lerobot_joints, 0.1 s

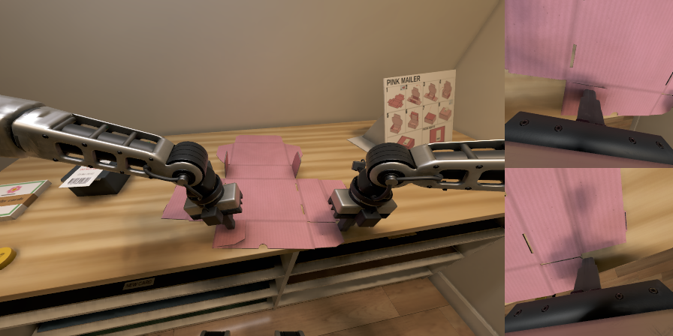R joints 109 59 -123 126 -95 70 66, 358 -232 13, 5 -1 -100, 0 -100 1, 0. L joints 105 34 -117 121 -91 53 85, 358 56 21, 5 -26 -97, 0 -97 26, 0. Torso joints 319. Base. Head 0 40. Camera 125 0 402, 76 0 -64, 0 -100 0
{"right_j1.pos": 108.9, "right_j2.pos": 58.8, "right_j3.pos": -123.4, "right_j4.pos": 126.0, "right_j5.pos": -95.1, "right_j6.pos": 69.6, "right_j7.pos": 65.8, "right_grip.pos": 0, "left_j1.pos": 104.7, "left_j2.pos": 33.9, "left_j3.pos": -116.7, "left_j4.pos": 121.3, "left_j5.pos": -90.5, "left_j6.pos": 53.0, "left_j7.pos": 85.4, "left_grip.pos": 0, "t1.pos": 319.3, "forward.pos": 0.0, "left.pos": 0.0, "turn_left.pos": 0.0, "pan.pos": 0.0, "tilt.pos": 40.2}

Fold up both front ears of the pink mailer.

{"right_j1.pos": 108.5, "right_j2.pos": 58.0, "right_j3.pos": -123.1, "right_j4.pos": 125.9, "right_j5.pos": -95.0, "right_j6.pos": 69.1, "right_j7.pos": 66.5, "right_grip.pos": 0, "left_j1.pos": 104.2, "left_j2.pos": 34.0, "left_j3.pos": -117.0, "left_j4.pos": 121.1, "left_j5.pos": -91.2, "left_j6.pos": 52.5, "left_j7.pos": 85.3, "left_grip.pos": 0, "t1.pos": 319.1, "forward.pos": 0.1, "left.pos": 0.0, "turn_left.pos": 0.0, "pan.pos": 0.0, "tilt.pos": 40.2}
